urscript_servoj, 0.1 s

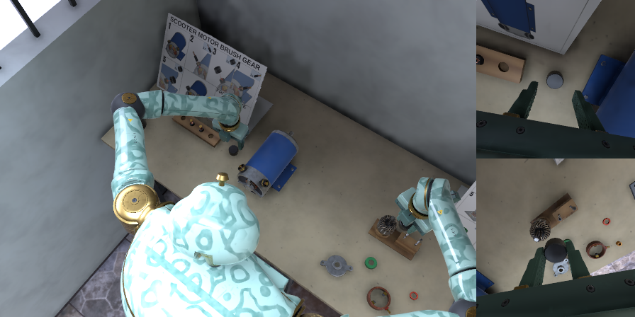R joints 116 51 -113 98 -109 95 -142, 507 -294 980, -1 0 -100, -40 -92 1, 33. L joints 94 55 -106 101 107 -83 77, 480 301 852, 0 -1 -100, 10 -100 1, 56. Torso joints 305. Base. Camera -27 -199 2143, 32 31 -89, 61 -79 -6
servoj([2.0240, 0.8940, -1.9782, 1.7065, -1.9008, 1.6652, -2.4811]) # right
rq_move(178) # right
servoj([1.6356, 0.9598, -1.8551, 1.7568, 1.8721, -1.4540, 1.3399]) # left
rq_move(125) # left
set_torso([0.305])
set_base([0.000, 0.000, 0.0000])

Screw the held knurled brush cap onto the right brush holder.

rq_move(201) # right
servoj([1.6242, 0.9574, -1.8553, 1.7520, 1.8602, -1.4422, 1.3355]) # left
set_base([0.000, 0.000, -0.0002])
